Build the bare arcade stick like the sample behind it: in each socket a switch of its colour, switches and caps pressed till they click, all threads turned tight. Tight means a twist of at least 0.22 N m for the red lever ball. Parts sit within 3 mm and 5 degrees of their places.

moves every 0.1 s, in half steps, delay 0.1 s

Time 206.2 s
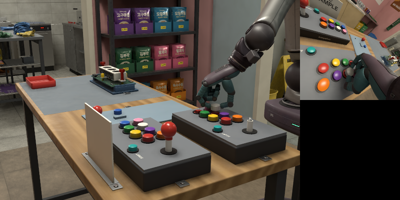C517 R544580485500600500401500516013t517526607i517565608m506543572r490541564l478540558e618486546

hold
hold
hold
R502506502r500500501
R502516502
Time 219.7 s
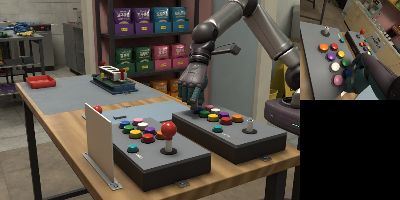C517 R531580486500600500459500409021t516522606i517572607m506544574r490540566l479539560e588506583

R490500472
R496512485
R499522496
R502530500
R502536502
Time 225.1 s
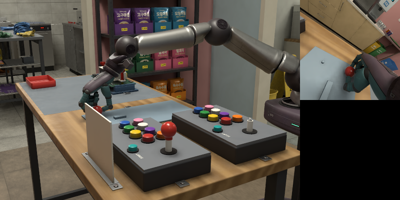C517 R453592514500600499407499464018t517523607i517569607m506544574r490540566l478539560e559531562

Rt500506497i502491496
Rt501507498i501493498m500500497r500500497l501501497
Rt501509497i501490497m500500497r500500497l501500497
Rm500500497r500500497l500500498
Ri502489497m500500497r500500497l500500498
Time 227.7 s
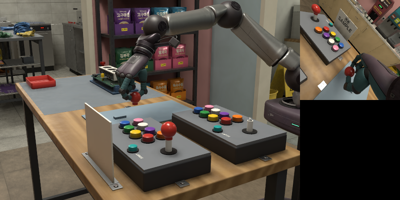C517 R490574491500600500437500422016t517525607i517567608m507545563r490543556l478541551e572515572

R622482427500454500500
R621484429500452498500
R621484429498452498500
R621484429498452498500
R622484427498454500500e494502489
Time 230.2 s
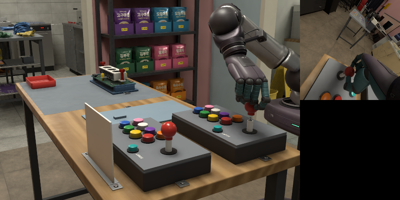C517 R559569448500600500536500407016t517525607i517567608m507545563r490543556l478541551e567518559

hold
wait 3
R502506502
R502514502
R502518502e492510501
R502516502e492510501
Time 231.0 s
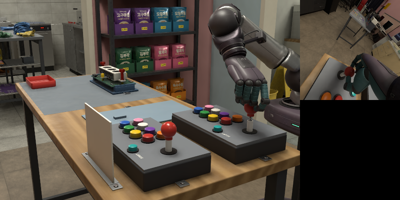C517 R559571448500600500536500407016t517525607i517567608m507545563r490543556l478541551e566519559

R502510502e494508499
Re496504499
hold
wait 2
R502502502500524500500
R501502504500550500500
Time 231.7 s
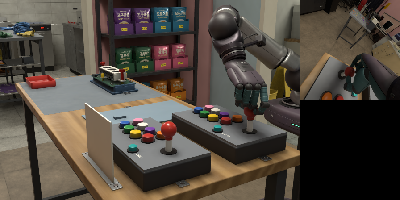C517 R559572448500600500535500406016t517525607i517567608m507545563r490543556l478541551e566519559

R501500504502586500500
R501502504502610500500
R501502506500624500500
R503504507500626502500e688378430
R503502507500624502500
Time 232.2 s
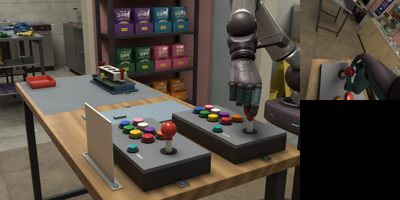C517 R559572449501600501471501404016t516525607i517567607m507545563r490543556l478541551e593495555

R503500507498620502500
R503500507498620502500
R503500507498626502500e543492427
R505500507499638504500
R505500505501646504500
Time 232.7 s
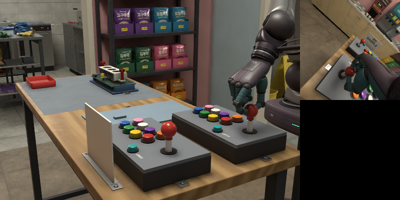C517 R559572449502600500408502460016t516525606i518568607m507545563r490543556l478541551e611488539

R506500503501652504500
R506500503502652502500e455554378
R506500501502652502500
R506500501502618502500
R506500501504572503500
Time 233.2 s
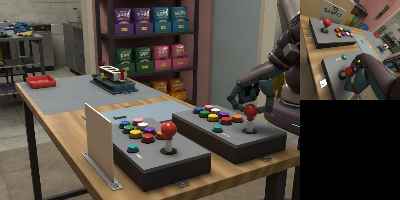C517 R560572449501600499420501560016t516525607i518567607m507545563r490543556l478541551e603498517

hold
R504500503
hold
hold
R502500502500498500500t501506498i501493498
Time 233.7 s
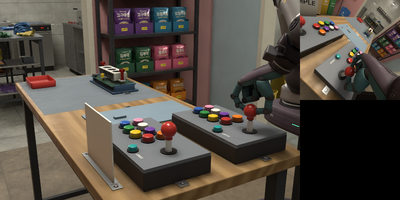C517 R560572449500600500435500576016t517525607i518567608m507545563r490543556l478541551e602500513

R502500502498492498500t500501500i500498500
R502500502498476498500t500498500i500501500
R500500502497454495500t499496500i499503500
R497500504495420493500t499494500i499507499m500500501r500500501l500500501e512464568
R497498504494390489500t498493500i499508499m500499505r500498504l500500503
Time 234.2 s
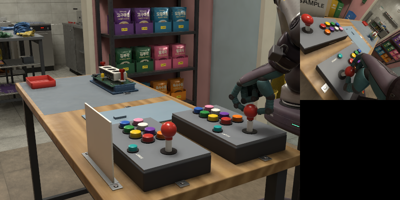C517 R560573449503600499419503559022t516521607i517572608m507545563r490543556l478541551e604497519

R497496504494370487500t500497500m500499506r500499503l500499503
R497496504496360485500i500502501m500500506r500498506l501498505
R498498502498360486500i500499501m500500506l500499503e503478591
R498498500502360486500m500500505r500500504l500500503
R496496497504362486500m500500504r500500502l500500502
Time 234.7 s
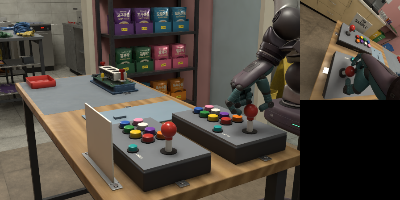C517 R560573449513599506406514469027t516518607i516576608m507544571r490540563l478540557e606490538

R496498497506360487500r500500502e417530559
R497498495510358489500r500500502l501500501
R498498498511356492500m499500503r500500502l501500501
R503498496513356494500e371588514
R504498499515356496500
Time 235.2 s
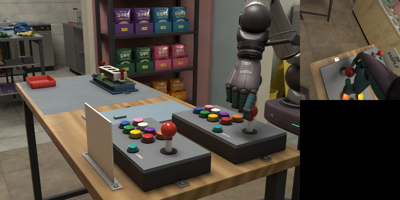C517 R559572449505597524477525406027t516518607i516576608m506543574r490540566l479539559e585500547

R504500499514356500500
R506502499516356502500l500500501
R508502499515356506500e438576438
R508502501515356508500m501501501e455566435
R508502503512356512500e470552439
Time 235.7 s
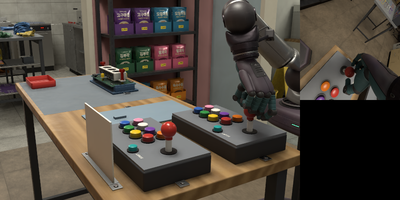C517 R558572448475594524566535433027t516518607i516576608m506543574r490540566l479539560e569517538

R507502505510358514500e481540447
R507502507506358515500e489528462
R505500509504358517500e493520477
R505500511500356516500e493514493
R503500510498362516500e491512505
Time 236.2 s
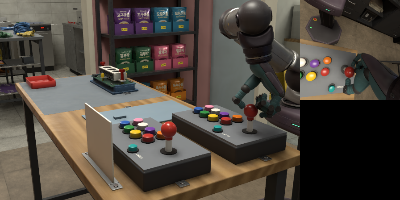C517 R559572448456589489587546520027t516518607i516576608m507544575r490540566l479539560e566522531

R501500508496398512500
R499500504497442506500m499500500
hold
R500500502
Rm500499500
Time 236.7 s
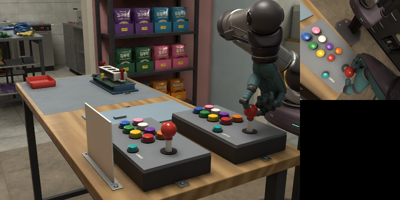C517 R559572447461587468567550555027t516518607i516576608m506544575r490540566l479539560e565523533

hold
R500498502500502500500t501505500i501495500
R500498502500506500500
R500498502500510500500i501495500
R500500502500516500500i500495500
R500500500500528500500t499497500i500495500m500500499
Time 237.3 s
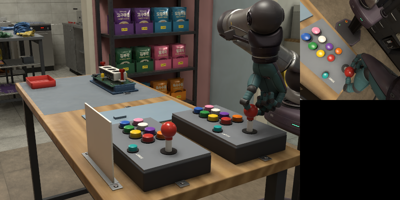C517 R559572447461587470568550553020t517522607i517570608m506544575r490540566l479539560e566523533

R500500500500546500500i500495500
R498500498500572500500i500497500
R499498496498604500500t501505498i501496498m500500499r500500499l500500499e511486494
R497498495498628500500t501511497i501492496m500500497r500500497l500500497
R495498495498642500500t501514496i502489494l501500497
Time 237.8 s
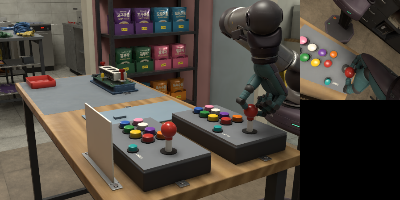C517 R559572448451587490585550518019t516522606i517567608m506544573r490540566l479539559e568520531

R494498497500648500500m500500497r500500497e522474499
R496498497500650500500t501512497i502487494m500500497r500500497l501501498
R496498499498650500500t502511497m500500497r500500497l500500498
R496498499498648502500t502509497i502488495m501500497r500500497l500500498e527466510
R494498501498646502500t502508498i502489496m501500497r500500497l500500498
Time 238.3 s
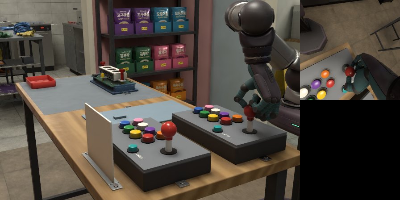C517 R558572449466586537559550437016t516525606i517567608m506544568r490540561l479540555e573514532

R495498503498646502500t501507498i502490496m500500497l500501498
R495498505498646500500t501506498i502491496m500500497r500501497l500501498
R495498507500646500500t500504499i501492497m500500497l500501498e543458508
R497500508500646500500t501505498i501491496m500501498l500501498e544460506
R499500508500646502500t501507497i501489495r499501499e546462505
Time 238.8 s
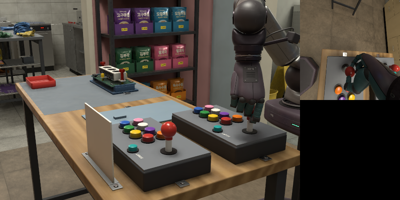C517 R559572450515586548475550417016t516525607i518567608m507544563r490541557l478541552e581506534

R499500508500646502500t501505498i502490496
R501500510500648502500i502491497r499501499
R503498508500648500500i502491496r500502499
R505500509500646500500t501507498i501489496
R505500507500646500500i501488495e542478488
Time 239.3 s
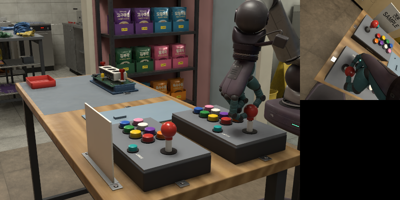C517 R560572449549586511416550480016t517525606i518567608m506545563r490543556l478542551e592498533

R507500507500646500500t501509497i502487494
R507498507500646500500t501511496i502486494
R507498505500646500500
R508498503502646500500e524494477
R508498503502646500500t500509497i502488495e518498476
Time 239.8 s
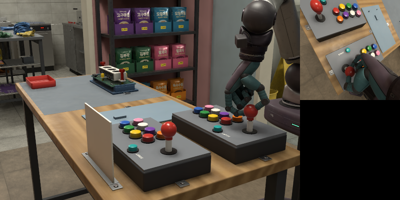C517 R560572448535586463440551562016t517525606i517567608m506545563r490543556l478542551e600495530

R508498501502646500500t500507497i502489495e514502476
R508500501500648500500t500504499i501492497e512504473
R508500499500626500500t500503499i501493497e512504475
R506498501500582500500t500504498i501491496
Rt500506498i502490496
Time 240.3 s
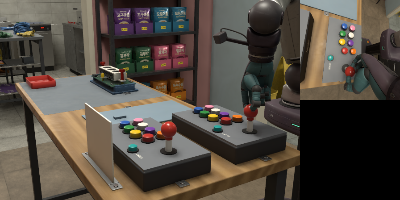C517 R560572447488587451519550584017t517525607i517567608m506545563r490543556l478542551e602495525

Rt500507497i502488495
Rt500509497i502487494
Rt500510496i502486493
Rt500509497i502489495
R502498502498498500500t500503499i501495498
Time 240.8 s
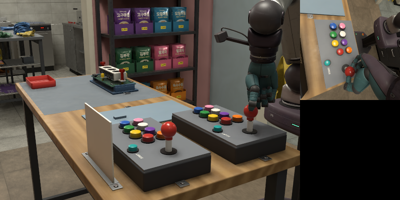C517 R560572447484587453528550582016t517525607i517567608m506545563r490543556l478542551e602495524

R502498502498492500500t500499500i500501500
R501500504500476500500t500497500i500503500
R499500504500456500500t499495500i499505500
R497500504500420500500t497492500i499509499m500499505r500499502l500499501
R495498505498386500500t498493500i499506499m500499506r500498506l501498505
R493498505500362500500t500498500m500500506r500498504l500499504
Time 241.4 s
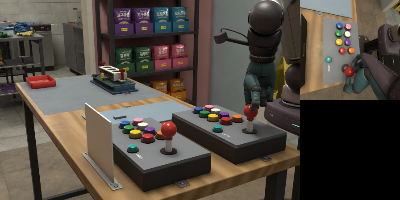C517 R560572447499587450503550587027t515517607i516575608m506544565r490543557l478541552e602495526

R493498505500352500500t501501500m500500506r500498506l500499503e478502527
R493498503500350502500m500499505r500499505l501498503
R494498501500348500500m500499504
R496498499500348500500r500500502l501499502
R496500497500346500500m500500502r500500501l500500501e457518518
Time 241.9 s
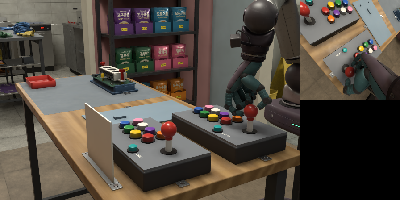C517 R561572449543587474427550546027t516517607i516576607m506543573r490540565l479538558e597496531

R496500497500346500500m500501502r500500501
R499500496498346500500m500501503l500501501
R501500494498348500500e448532511
R503500494498348500500l500501501
R505500495498346500500m499500502
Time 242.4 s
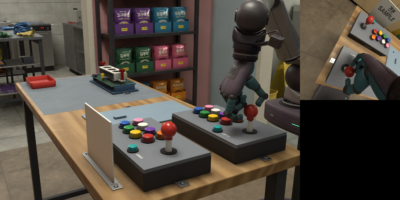C517 R560572450543586526426550456028t516517607i516576607m506544574r490540566l479539559e587501534

R507500495500346500500e446544498
R509498495500346500500
R510500497500346500500
R512500498500346500500e455544491
R512500502500346500500m501500500e457544490
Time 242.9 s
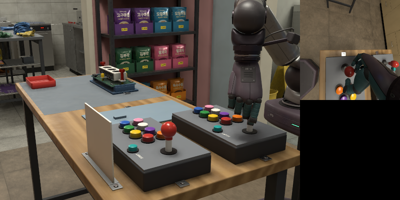C517 R558572449497587550505550414028t516517607i516576607m505544575r490540566l479539559e577510533

R512500504500346500500e461544490
R509500505500346500500m501500500e467540491
R509500507500346500500e471538494
R507500507500348500500e472534496
R507500509500348500500e474532498
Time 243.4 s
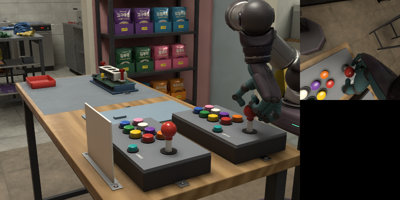C517 R558572448454586520579550464028t516517607i516576607m507544575r490540566l479539559e570518532

R505500511502348500500m499500500e476530501
R503500510502346500500e477528505
R501500510502352500500e479526507
R499498506500390498500
hold
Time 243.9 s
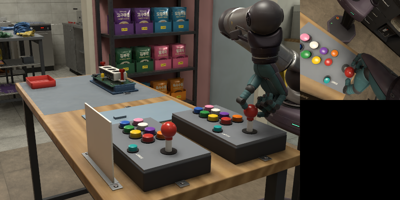C517 R559572447460586470569550552028t516517607i516576607m506544574r490540566l479539559e565523533

R500500502500476500500
Rm501499500
hold
hold
R500498502500504500500t501506499i501495500
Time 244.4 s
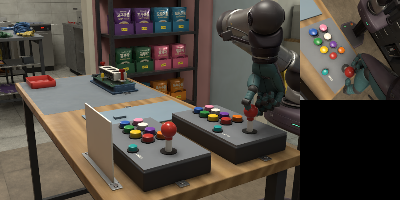C517 R560572447466587463559550564027t516517607i516576607m507543574r490540566l479539559e565523533

R500498502500508500500
R500498502500514500500i501495500m500501500
R500498500498522500500t500501500i500495500
R500500500498538500500t499496500i500495500
R500500498498560500500t500496500i500495500
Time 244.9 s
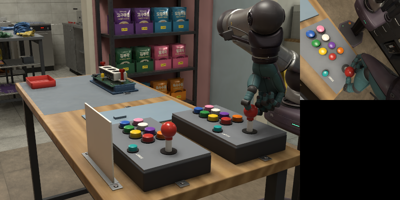C517 R559572448462586467565550557020t516521606i517568608m507544574r490540566l479539559e566523533

R500500498500590500500t500498500i500501500e511490492
R499498496500618500500t501505499i501497498m500499500r500500499l500500499
R497500495498636500500t501511498i501493497m500499497r500500497l501500497
R497498495498644500500t501513497i502489496m500500497e519476497
R494498497498648500500m500500497r500500497l501501497
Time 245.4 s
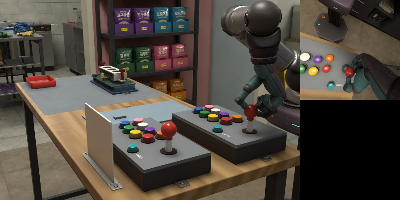C517 R559572448450586504586550494017t516523606i517567607m507544571r490540564l479539557e569519531

R494500497498648500500t501512497i502487495m500500497r500500497
R494500499498648500500m500500497r500500497l500500498e525468506
R494500501498648500500m500500497r500500497l500500498
R493500503500648500500t502511496m500500497r500500497l500500498
R493500505500648500500e535462509
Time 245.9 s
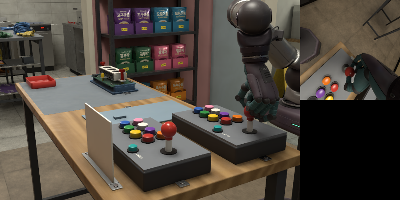C517 R558572449478587545538550422017t516524606i517568608m507544566r490540559l479540554e574512532

R493500507500648502500m500500497r500501498l500501498
R495500507500648502500
R497500510500648502500e546458507
R499500510500648500500m500501499r499501499l500501499e548460505
R501500510500648500500e548462501
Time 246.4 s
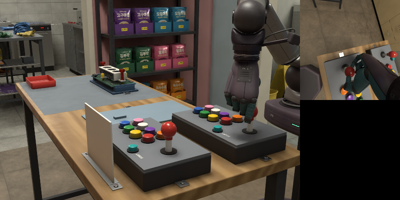C517 R559572450528587542452550428017t517524606i517568608m507544563r490541557l478541552e583504534

R503500510500648500500e553464498
R503500510500648500500r500501499e551468493
R505500511500648500500e550472489
R507500509502648500500e546476487
R509500507502648500500e541482482
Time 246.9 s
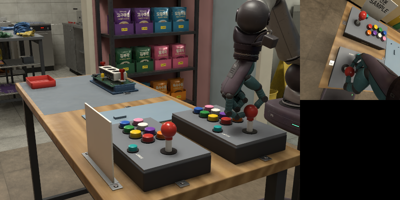C517 R560572449550587496414550505017t517524606i517568608m507545563r490542556l478542551e594497533

R509500505500648500500e535486481
R509500505500648500500
R510500503500646500500
R510500501500646498500
R510500499500646498500
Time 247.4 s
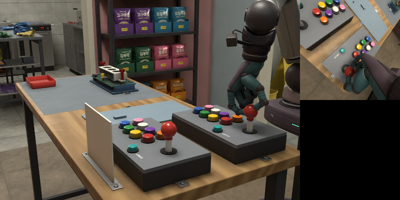C517 R560572448522587455461550577017t517524606i517568608m507545563r490542556l478542551e601495529

R508500499500640498500
R506500499500600500500
R504500501500556500500t499510497r500501499
hold
hold
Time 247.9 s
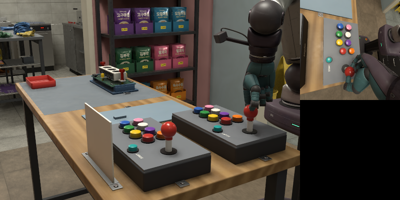C517 R560572448490587452516549585017t517524606i517568608m507545563r490543556l478542551e603495525

hold
hold
R502500500498496500500t500505498i501493497
R502500500498490500500t501500500i500499500e491502505
R502500502498474500500t500498500i500502500
R500502502498452500500t499495500i499504500
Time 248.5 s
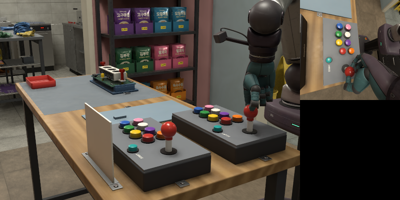C517 R560572448492587451513550586018t517524607i517569608m507545563r490543556l478542551e602495525

R497502504500416500500t498493501i499508500m500499503r500499502l500499501
R495498505500384500500t498494500m500499507r500496503l500500503
R495496503500360500500t500498500m500498507r500498506l501498504
R493496503500352500500m500500506r500499504l501498506e474504527
R496498501500348500500m500500504r500500503
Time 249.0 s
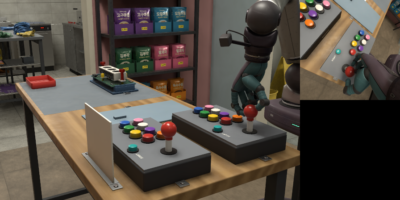C517 R561572448530587460449550570028t516517607i516576608m507543571r490540561l479540555e600495529

R496500501500348500500i500499500m500500503r500500502l500500503
R496500499500346500500m500500503r500500502l500500502
R496500497498346500500r500500502e455522516
R497500495498346500500m499501503r500500502
R499500494498348500500r500500502
